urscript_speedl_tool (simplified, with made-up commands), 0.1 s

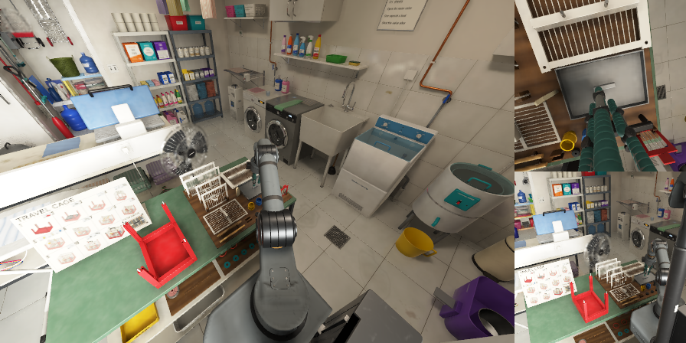R -12 805 807, -12 98 14, 38 -9 92, 30. Base. Camera 890, 0 66 75, 100 0 0

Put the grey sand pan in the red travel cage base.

speedl(in_tool([-0.004, 0.008, 0.023, 0.00, 0.00, 0.00]), a=5)
rq_move(195)
set_base([0.000, 0.000, 0.00])
